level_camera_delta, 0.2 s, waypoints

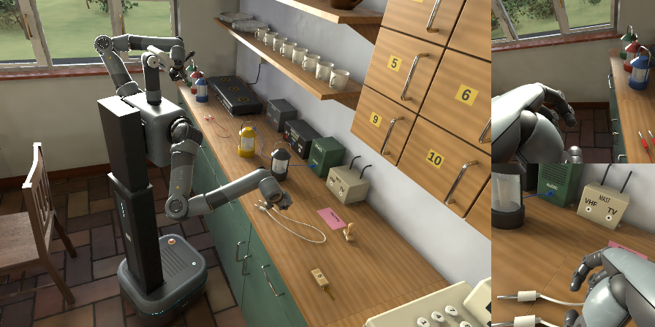R 196 932 1039, -20 94 28, 89 6 44, 12, tips 17 26 107, 26 66 109, 6 44 75, -13 40 67. L -305 658 1725, 32 91 26, 74 -7 -67, 13, tips 17 -26 107, 26 -67 109, 6 -44 75, -13 -40 67. Base. Camera 1892, 4 57 82, 100 -7 0

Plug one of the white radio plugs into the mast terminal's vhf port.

R475516510500490499501t500499500i500499500r500500501 L499500500500500500501t500501501i500499500m500500501r500499500 B499500500
